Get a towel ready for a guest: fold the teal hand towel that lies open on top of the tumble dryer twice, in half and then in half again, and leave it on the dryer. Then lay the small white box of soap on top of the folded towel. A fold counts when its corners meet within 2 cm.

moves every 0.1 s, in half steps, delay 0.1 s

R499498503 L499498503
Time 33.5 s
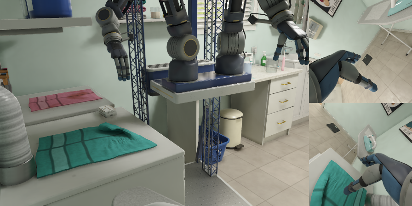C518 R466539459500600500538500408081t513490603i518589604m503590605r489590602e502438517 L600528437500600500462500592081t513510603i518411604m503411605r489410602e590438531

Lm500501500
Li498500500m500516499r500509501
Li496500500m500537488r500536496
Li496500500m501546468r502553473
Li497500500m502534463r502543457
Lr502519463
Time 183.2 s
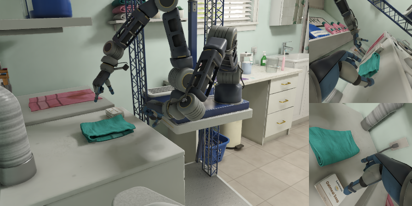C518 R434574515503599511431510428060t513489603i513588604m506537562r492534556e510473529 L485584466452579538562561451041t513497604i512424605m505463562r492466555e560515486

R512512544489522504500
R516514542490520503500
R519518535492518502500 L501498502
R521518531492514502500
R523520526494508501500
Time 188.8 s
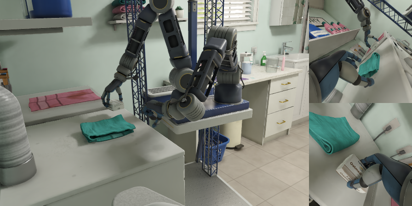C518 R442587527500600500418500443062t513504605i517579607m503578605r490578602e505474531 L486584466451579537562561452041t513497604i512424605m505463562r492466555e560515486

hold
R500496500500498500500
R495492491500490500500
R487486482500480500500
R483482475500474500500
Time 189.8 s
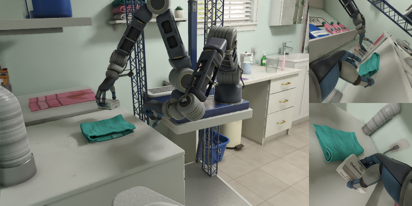C518 R437582515500600500448500415062t513504605i517579607m503578605r490578602e501475528 L486584466451579537562561452041t513497604i512424605m505463562r492466555e560515486

R499494452500454500500
R502494450500452500500e476510491
R504496449499452498500t502510500i500498499
R504498449498454501500
R506498448498454501500
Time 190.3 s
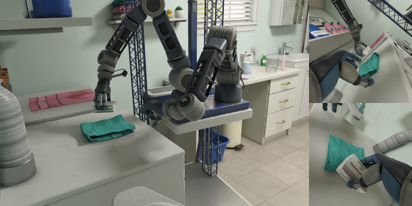C518 R437581501500600500489500401062t513504605i517579607m503578605r490578602e494478524 L486584466451579537562561452041t513497604i512424605m505463562r492466555e560515486

R507498449500454500500
R506500452500454500500
R507502454500456500500
R506506456499460498500
R506508459497462499500
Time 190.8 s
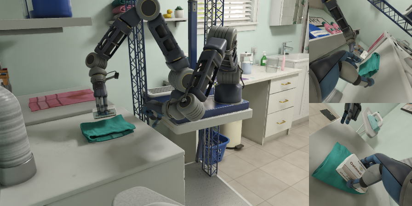C518 R439582487500600500530500405062t514504605i517579607m503578605r490578602e487481518 L486584466451579537562561452041t513497604i512424605m505463562r492466555e560515486

R504514465498468501500
R504522472500474500500
R502528485500484500500
R501530495500492500500
R500524500
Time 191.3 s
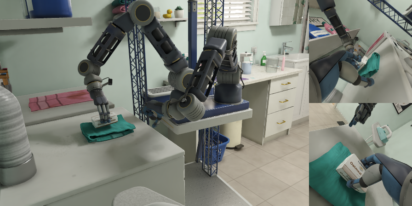C518 R439589480500600500549500413062t514504605i517579607m503578605r490578602e481486514 L486584466451579537562561452041t513497604i512424605m505463562r492466555e560515486

R499518503
R500514504
R502510503t500509500i500498499
R501506502
R501504502
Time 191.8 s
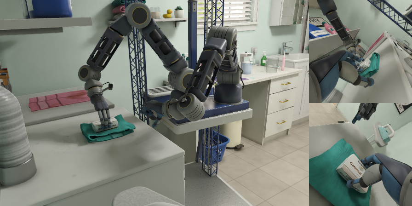C518 R440593480500600500549500413062t513504605i517579607m503578605r490578602e478488513 L486584466451579537562561452041t513497604i512424605m505463562r492466555e560515486

hold
hold
hold
Rt500505500i500499500 L503494501t500501500i500499500
Rt501500500i500501500 L506490499t500502500i500498500
Rt500498500i500502500m500502500r500502500 L507488496499500498500i500498500
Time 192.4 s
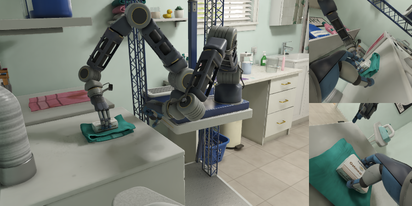C518 R440593480500600500549500413063t513503605i518579607m503578605r490578602e478488513 L486584466451579537562561452042t513498605i512424605m505463562r492466555e560514486

Rt500500501i500501500m500501500r500501500 L507488496t500503500i500497500
R499498503t500498500i500501500m500503500r500503500 L507486496499500498500
R499492503t500501500m500501500r500501500 L510486494t500503500i500496500
R499474503t500491499i500504499m500509500r500507500 L510484494499500498500t500502500
R500456504t499490499i500506498r500509500 L510484494496500498500t500503500i500497500
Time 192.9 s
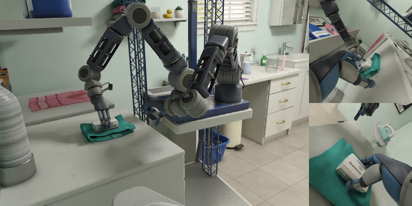C518 R439591480500600500549500413070t514500605i518581607m503582605r490581602e479487513 L488581464453580537563560451049t513502604i512418605m505463562r492466555e561513487

R499442505t499491498i500506498r500508500 L510484494
R496434509500502500500t500495499i500506499m500503500 L510484494499500498500t500503500i500497500
R490430522500506500500t500497499r500502500 L510484494499500498500
R485434537500512500500 L509484495t500503500i500498500
R476444549500518500500 L509484495499500498500
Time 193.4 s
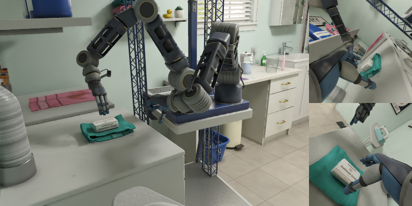C518 R437574485500600500545500411081t513489603i518588604m503589605r489590602e488481518 L491577461454581536564558450055t512507604i512414605m505463562r492466555e563511488

R471456560500520500500i500501500 L509486495499500498500t500503499i500498499
R469464561500520500500 L509486495499500498500
R471470560500520500500 L509488495499500498500i500497499
R474474553500518500500 L508490498
R477476547498514501500 L506490499497500499500t500501500i500496499
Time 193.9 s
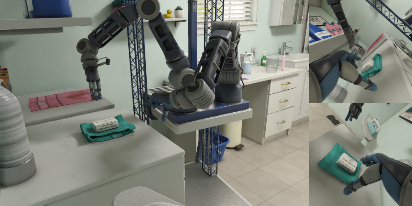C518 R429565499500600500528500404081t513489603i518589604m503589605r489590602e490480523 L493574460455582535565557450058t512509603i512414605m505463562r492466555e563510488

R483482538500512500500 L504492500
R489486528500508500500 L504494500
R495492515500504500500 L503496501
hold
hold
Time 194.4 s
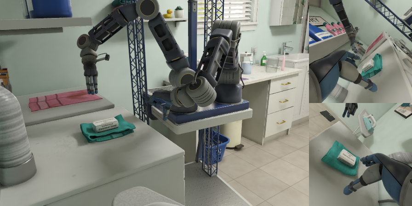C518 R427562505500600500522500402081t513489603i518589604m503589605r489590602e490479525 L494573459455583534565556449060t512510603i512411604m505463562r492466555e564509489

hold
L486506515501498502500
L470514528505494504500
L457518538507492508500
L451522543506492510500
L447524548507492512500
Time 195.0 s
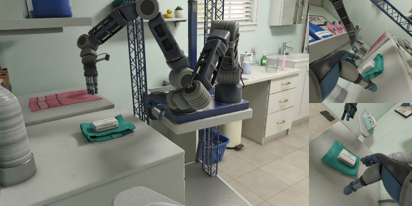C518 R427562505500600500522500402081t513490603i518589604m503589605r489590602e490479525 L487576465451580535565561454060t512510603i512411604m505463562r492466555e561509489

L447526551507490512500
L446526549506490510500
L446524546506492510500
L450524542505494509500
L456524536504494507500
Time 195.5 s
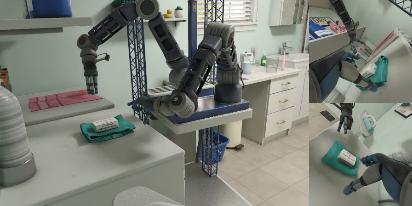C518 R427562505500600500522500402081t513490603i518589604m503589605r489590602e490479525 L472583477440572536562570463060t512510603i512411604m505463562r492466555e556513489

L465520528
L475516517
L486512508499500503500
L491510505
L495510503500500500500
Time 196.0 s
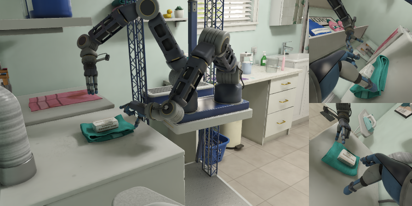C518 R427562505500600500522500402081t513490603i518589604m503589605r489590602e490479525 L464588482437569536560572465060t512510603i512411604m505463562r492466555e552517488

L495512503
L495510503
L495506503
L497504502
L499504503
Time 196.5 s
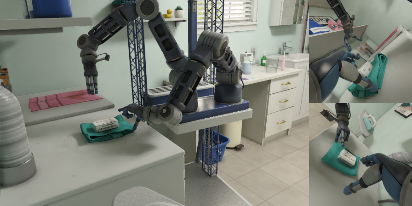C518 R427562505500600500522500402081t513490603i518589604m503589605r489590602e490479525 L463591482438570536560572466060t512510603i512411604m505463562r492466555e551520488

hold
hold
hold
L501496502
L501484502t501501500
L504472500
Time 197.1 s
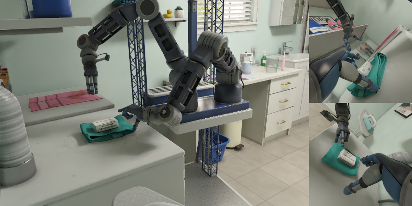C518 R427562505500600500522500402081t513490603i518589604m503589605r489590602e490479525 L463590482438570536560572466060t513510603i512411604m505463562r492466555e551519488

L516468492499502498500
L527470483498504497500
L538478477497506495500
L541482475497508495500
L545486473497508495500
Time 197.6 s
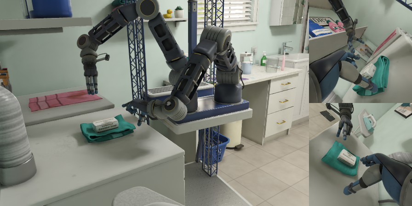C518 R427562505500600500522500402081t513490603i518589604m503589605r489590602e490479525 L470584477441572537561569462061t513511603i512411604m505463562r492466555e555514489

L545488473497508495500
L543488474498508497500
L541488475496508498500
L538490477495508496500
L531492481497506495500
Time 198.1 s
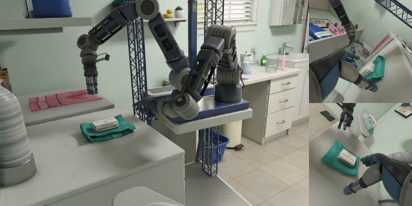C518 R427562505500600500522500402081t513490603i518589604m503589605r489590602e490479525 L482581470447576539561566455061t513511603i512411604m505463562r492466555e560513487

L523494488498504497500
L518494491
L510496497500502500500
hold
hold
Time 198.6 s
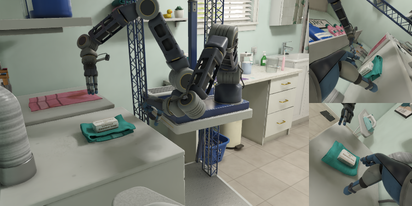C518 R427562505500600500522500402081t513490603i518589604m503589605r489590602e490479525 L485581467449577539561564453061t513511603i512411604m505463562r492466555e561513487

hold
hold
hold
L501498502
hold
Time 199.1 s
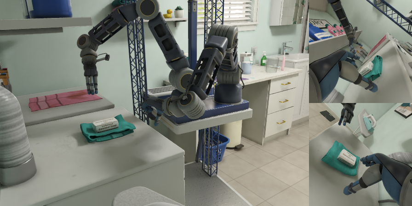C518 R427562505500600500522500402081t513490603i518589604m503589605r489590602e490479525 L485581468449576539561564453061t513511603i512411604m505463562r492466555e561513487

hold
hold
hold
hold
hold
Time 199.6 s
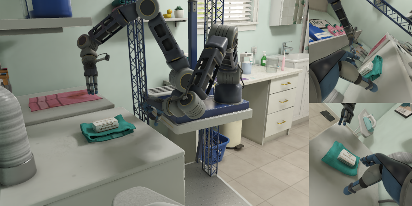C518 R427562505500600500522500402081t513490603i518589604m503589605r489590602e490479525 L485581467449576539561564453061t513511603i512411604m505463562r492466555e561513487

done
